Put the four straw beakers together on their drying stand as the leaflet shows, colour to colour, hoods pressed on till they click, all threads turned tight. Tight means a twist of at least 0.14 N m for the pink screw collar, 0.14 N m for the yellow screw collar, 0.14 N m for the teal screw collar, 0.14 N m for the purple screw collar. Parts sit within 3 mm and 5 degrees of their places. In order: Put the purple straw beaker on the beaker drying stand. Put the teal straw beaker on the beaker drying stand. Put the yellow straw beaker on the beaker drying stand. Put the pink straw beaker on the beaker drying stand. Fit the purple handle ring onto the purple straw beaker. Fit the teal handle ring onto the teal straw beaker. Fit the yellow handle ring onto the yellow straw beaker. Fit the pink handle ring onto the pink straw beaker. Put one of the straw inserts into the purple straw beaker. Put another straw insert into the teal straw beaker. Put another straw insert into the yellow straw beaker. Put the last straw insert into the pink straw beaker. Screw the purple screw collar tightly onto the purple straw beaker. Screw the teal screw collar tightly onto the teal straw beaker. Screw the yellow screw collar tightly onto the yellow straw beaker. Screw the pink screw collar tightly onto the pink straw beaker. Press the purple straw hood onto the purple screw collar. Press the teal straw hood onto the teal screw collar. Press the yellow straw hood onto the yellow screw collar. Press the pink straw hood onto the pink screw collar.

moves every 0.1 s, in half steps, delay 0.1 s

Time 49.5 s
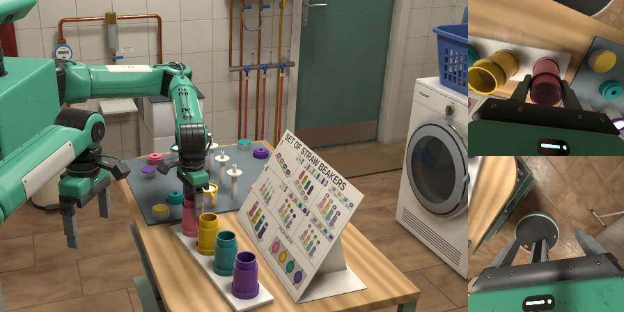C524 R431651497500600500471500404110e392611413 L474698597500600500452500588057e453631687

L498512501
L498506501
hold
hold
L498502501500500500519
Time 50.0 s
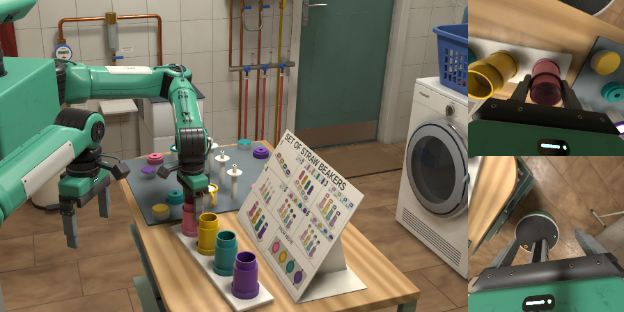C524 R431651497500600500471500404110e392611413 L474700597500600500452500588057e453632686

hold
hold
hold
L498488501e501492502
L499474503e503480501
L499454503
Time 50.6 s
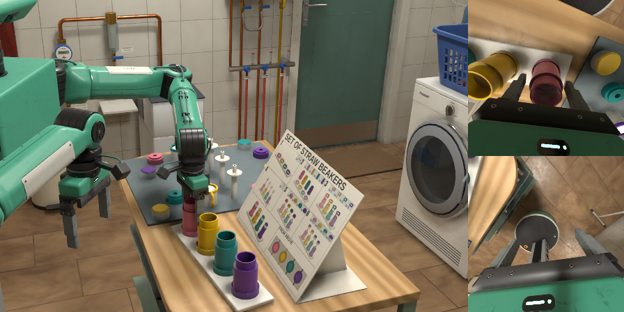C524 R431651497500600500471500404110e392611413 L474699597500600500452500588076e454631687

L497432506500498500500
L497422520499492498500
L497426545497482499500
L496444570496470500500
L497460592496456500500
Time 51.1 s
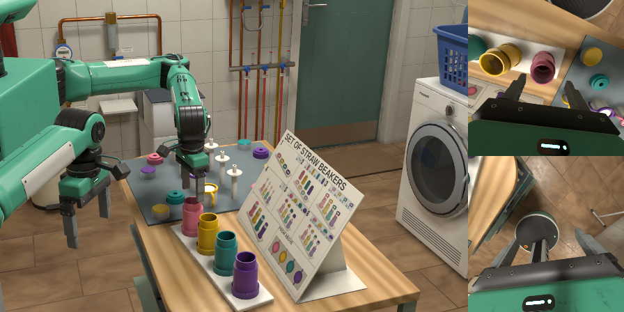C524 R431651497500600500471500404110e392611413 L474683603501600499445501583076e448623695

L496478604496444500500e423486584
L497488610494434501500
L497496608492426502500
L498502607492418502500
L498508607492418502500
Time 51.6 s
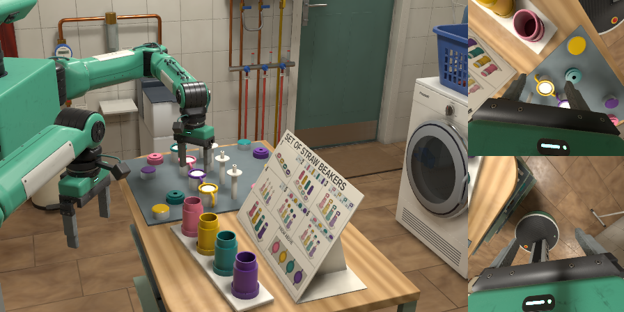C524 R431651497500600500471500404110e392611413 L474679629502600494409504541076e425622716

L498512607493422504500
L497514606491430505500
L496516604493440504500
L497522597495450503500
L498530581496464502500
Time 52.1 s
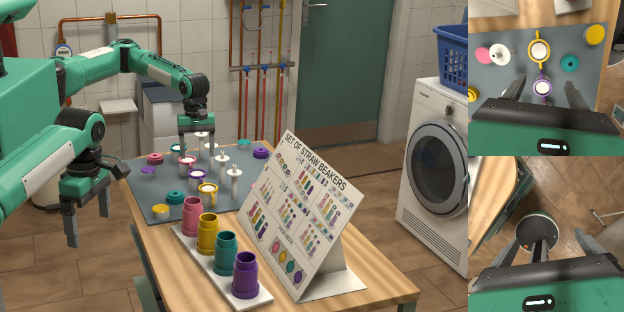C524 R431651497500600500471500404110e392611413 L474683657504599489402502478076e402622727

L498532556496478502500
L498530530498488501500
L499520512
hold
L499500498
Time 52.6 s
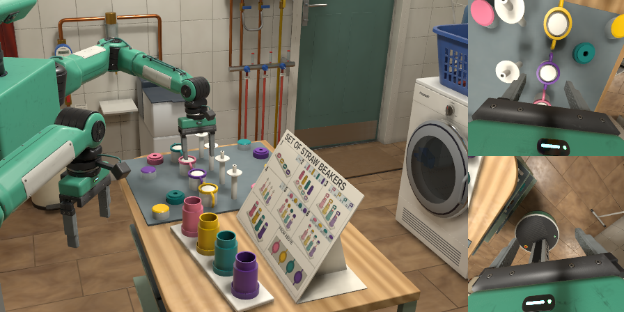C524 R431651498500600500471500404110e392611413 L474690667505599488407500463076e397622729

hold
hold
L497498499
hold
L498498496
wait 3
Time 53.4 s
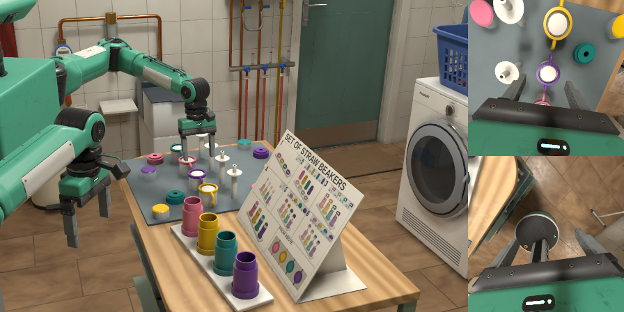C524 R431651497500600500471500404110e393611413 L474690667505599488407500464076e397622728

L496508500
L493520499
L490534498500498500500
L489542497
L493542495
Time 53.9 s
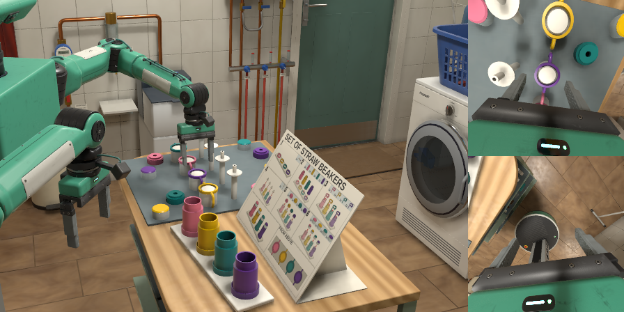C524 R431651497500600500471500404110e392611413 L473696667505599488407500463076e397623728

L495536496
L499528498e512498498
L499518498e512498496
L501508497
hold
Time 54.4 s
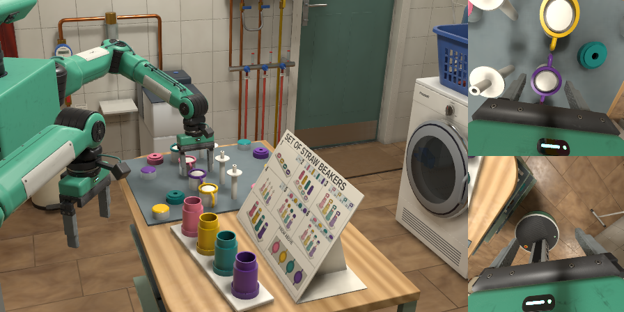C524 R431651497500600500471500404110e392611413 L472703666505599488407500463076e399624728

hold
hold
L497498499500500500460
L497498499500500500460
L498498501500500500460
L498498501500500500490
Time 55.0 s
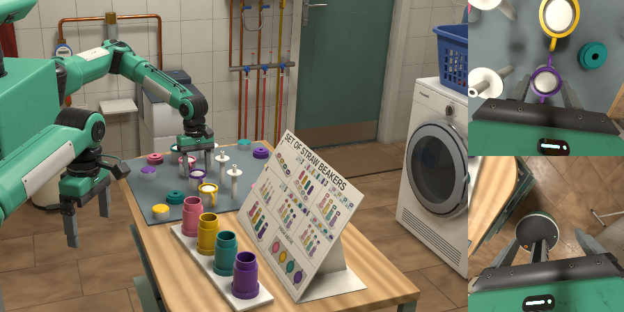C524 R431651497500600500471500404110e393611413 L472703666505599488407500463059e399624728

L497488499500500500490
L497474499500500500490
L499454498
L497438499
L499426498
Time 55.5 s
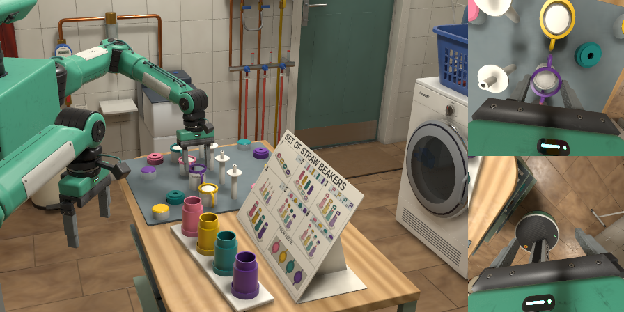C524 R431651497500600500471500404110e393611413 L473695666505599488407500463059e397622728

L498422496500502500500
L506420481502504499500
L516420458502508499500
L525430432500514500500
L532442415501520502500e590488470
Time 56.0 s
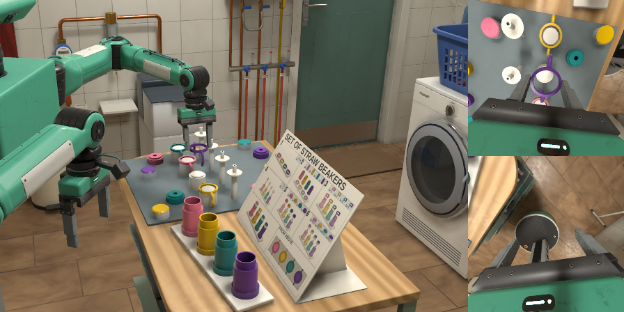C524 R431651498501600500471500404110e392611413 L475677660505599488406501467059e400621728

L536458406503522501500
L539468402502524499500
L536478402502526499500
L538480398502530499500
L538484396502534499500
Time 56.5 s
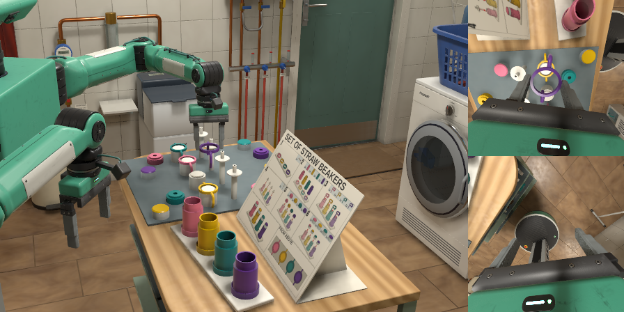C524 R431651497500600500471500404110e393611413 L486668633501599489400500491059e429619713

L536488397500536500500
L535492395500538500500e586492415
L535494395502540499500
L535496395501542497500
L533498396499542498500
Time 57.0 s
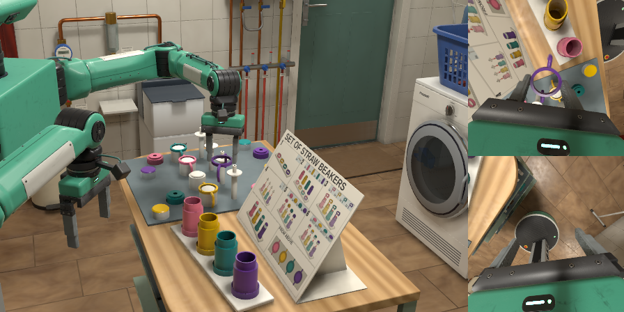C524 R431651497501600500471500404110e392611413 L495666608498600491402500522059e447617696

L533500396500542500500
L531500397500544500500e556498400
L530502395498542501500e552500393
L529502394498540501500e543498393
L528504395498538501500
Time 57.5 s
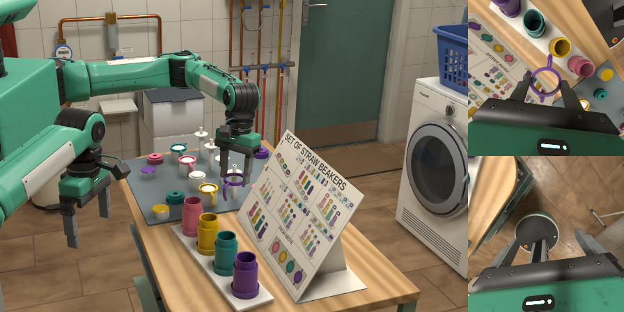C524 R431651497500600500471500404110e392611413 L504667578492599492420499560059e465617665

L526504396497536499500
L523504395497532499500
L520504394497530499500
L514504395497526499500
L509508393497524499500e504502380
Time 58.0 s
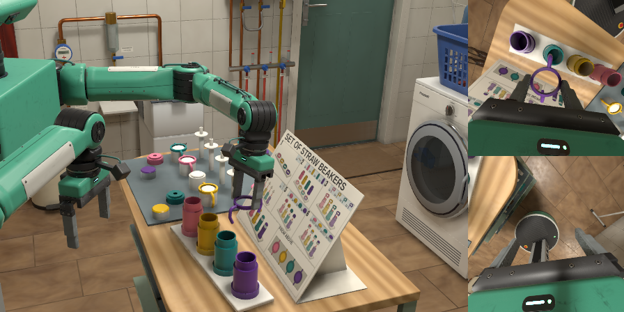C524 R431651497500600500471500404110e392611413 L510669550489599493440499580059e470619635

L502514402499522498500e497500388
L497520418499518498500
L491526441497512499500
L493526470
L497518490499502498500
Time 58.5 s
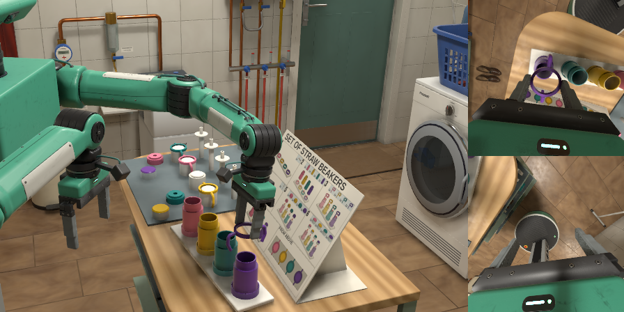C524 R431651497500600500471500404110e393611414 L510674531488599494452500588059e469620616

L497508499
L496500500500500500500
L496498502
hold
hold
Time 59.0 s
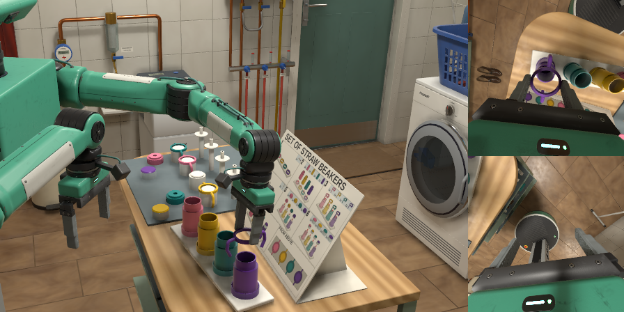C524 R431651497500600500471500404110e392611414 L510676530489599494452500588059e469622615

hold
L498498505
L497498506
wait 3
L499508503
L499522503500498500500
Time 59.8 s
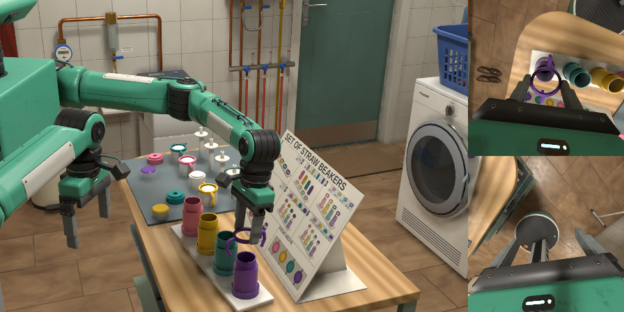C524 R431651497500600500471500404110e393611413 L510676531489599494452500588059e469622615

L498540501500496500500
L499548498500496500500
L499544498500496500500
L498532501
L497524504e498508496
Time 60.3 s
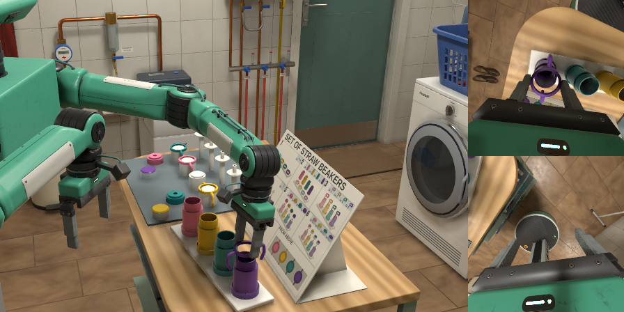C524 R431651497500600500471500404110e393611413 L510686530488599494449499586059e468628614

L497518504
L499512503
L499514503
L499516503
L497516504
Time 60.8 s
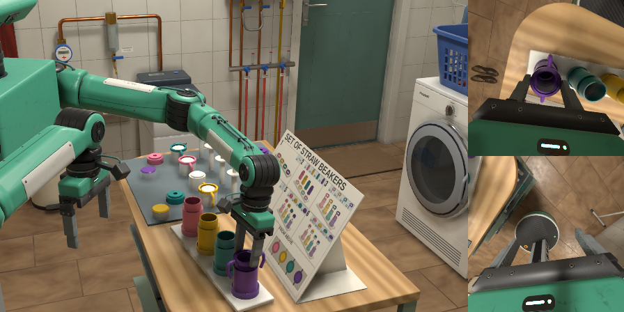C524 R431651497501600500471500404110e393611414 L510691530488599494449500586059e468629614

L496514502
L496512502
hold
hold
hold
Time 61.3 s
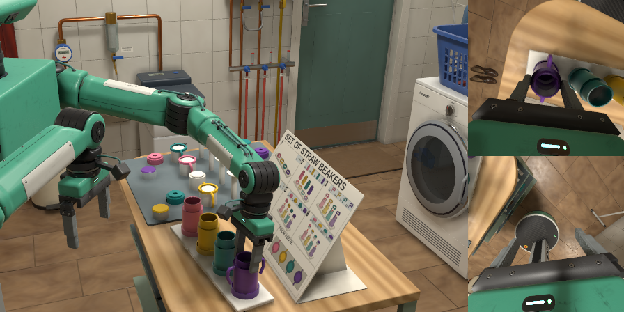C524 R431651497500600500471500404110e393611414 L510694530489599494449500586059e468631614

L499500503500500500515
hold
hold
hold
L497486504
L497470504
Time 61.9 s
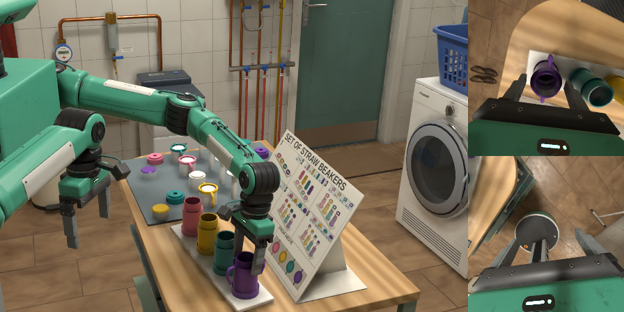C524 R431651497500600500471500404110e393611414 L510695530488599494449500586074e468631614

L494452514499498498500
L487436532500496500500
L481432558500492500500e511468567
L472442583502488499500e508470596
L468460601502486499500e504476609
